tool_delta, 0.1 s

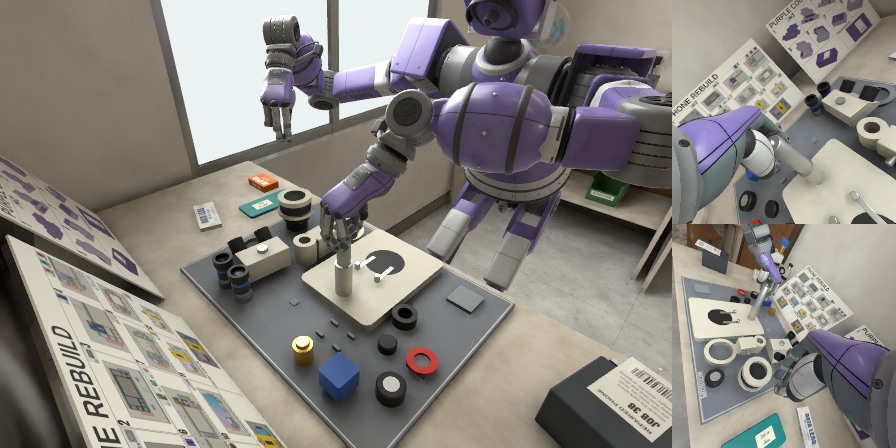R -117 297 819, 0 100 0, -10 0 -99, 4, tips 15 37 125, 24 56 125, 6 57 125, -10 40 66. L 10 368 501, -1 100 -1, 88 2 47, 0, tips 2 -55 113, 25 -60 126, 7 -53 123, -10 -43 56. Base. Camera 514, -1 55 83, 100 1 0

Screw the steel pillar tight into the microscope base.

R501499500500500500501t500500499i500500500m500500500r500500500 L503505500499499501500t511518506i499499498m500491501r500501505 B500500500
